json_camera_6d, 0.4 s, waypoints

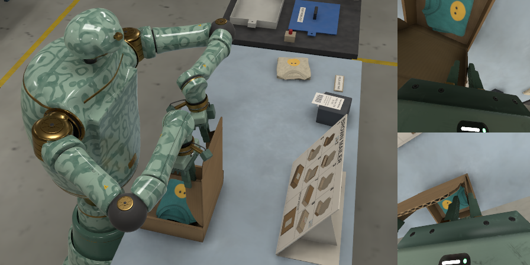R -25 140 1534, 15 78 61, -41 61 -68, 22. L 25 10 1684, 22 74 63, 10 -66 74, 21. Base. Camera 1366, -1 -75 -66
{"right": {"position": [-0.025, 0.140, 1.534], "rotation": [0.900, 0.151, -0.409, -0.411, 0.606, -0.681], "gripper": 0.022}, "left": {"position": [0.025, 0.010, 1.684], "rotation": [-0.971, 0.096, 0.219, 0.102, -0.661, 0.744], "gripper": 0.021}, "base": [0.000, 0.000, 0.000]}

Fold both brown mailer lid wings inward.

{"right": {"position": [-0.020, 0.136, 1.538], "rotation": [0.877, 0.181, -0.445, -0.458, 0.595, -0.661], "gripper": 0.021}, "left": {"position": [0.026, 0.014, 1.678], "rotation": [-0.976, 0.132, 0.175, 0.046, -0.656, 0.753], "gripper": 0.020}, "base": [0.000, 0.000, 0.000]}
